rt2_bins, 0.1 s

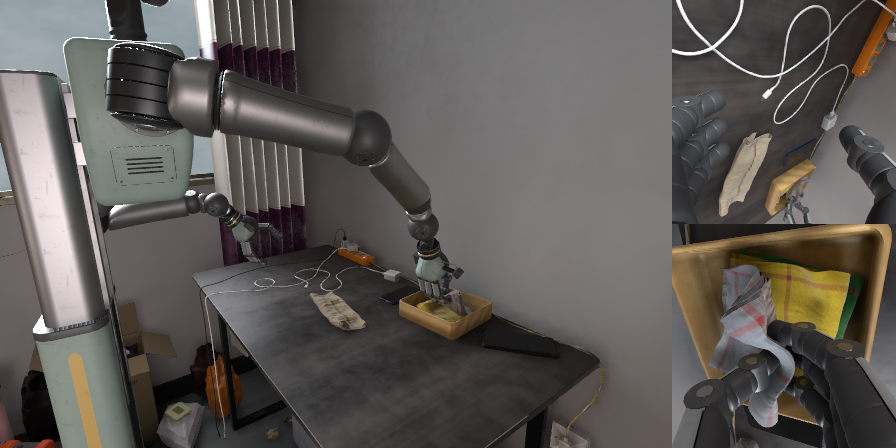R 727 -148 807, 34 7 -94, -92 -17 -35, 0, tips 0 -11 146, 23 -2 146, 0 7 149, -23 -3 145. L 385 330 882, 67 -3 -74, 72 27 64, 90, tips 0 54 145, 23 -52 147, 0 -53 147, -23 -53 147. Base. Camera 55 -872 1255, 43 87 -23, 89 -45 -4

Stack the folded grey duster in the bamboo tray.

0 127 128 126 127 130 128 255 128 128 128 128 128 128 128 128 128 128 128 128 128 128 128 128 128 128 73 128 128 128 128 128 128 128 128 128 128 128 128 128 128 128
